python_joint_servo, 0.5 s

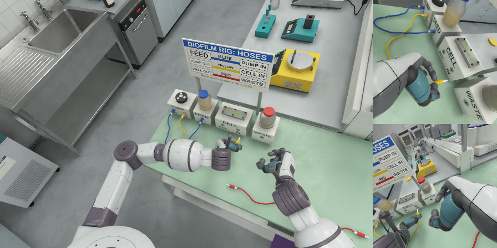R joints 132 93 -81 132 -108 59 -74, 638 -365 247, 41 62 -66, 75 -64 -14, 12, tips 24 35 133, 26 81 135, 9 54 93. L joints 114 9 -83 99 -136 95 -5, 764 -233 67, 47 -60 -64, -37 -80 47, 0, tips 25 -42 133, 30 -69 136, 9 -56 79. Torso joints 329. Base. Camera 235 -300 1153, 48 28 -83, 24 -95 -18
right.servo_j([2.305, 1.620, -1.417, 2.308, -1.889, 1.033, -1.289])
right.gripper.move(0.012)
right.move_thumb(0.024, 0.035, 0.133)
right.move_index(0.026, 0.081, 0.135)
right.move_middle(0.009, 0.054, 0.093)
left.servo_j([1.993, 0.150, -1.455, 1.735, -2.369, 1.661, -0.090])
left.gripper.move(0.000)
left.move_thumb(0.025, -0.042, 0.133)
left.move_index(0.030, -0.069, 0.136)
left.move_middle(0.009, -0.056, 0.079)
torso.move(0.329)
base.move(0.000, 0.000, 0.000)

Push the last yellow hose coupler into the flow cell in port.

right.servo_j([2.306, 1.621, -1.417, 2.309, -1.889, 1.032, -1.289])
right.gripper.move(0.013)
right.move_thumb(0.024, 0.034, 0.134)
right.move_index(0.025, 0.082, 0.135)
right.move_middle(0.009, 0.054, 0.092)
left.servo_j([1.967, 0.117, -1.441, 1.592, -2.350, 1.674, -0.009])
left.move_thumb(0.027, -0.056, 0.127)
left.move_index(0.030, -0.056, 0.128)
left.move_middle(0.009, -0.056, 0.078)
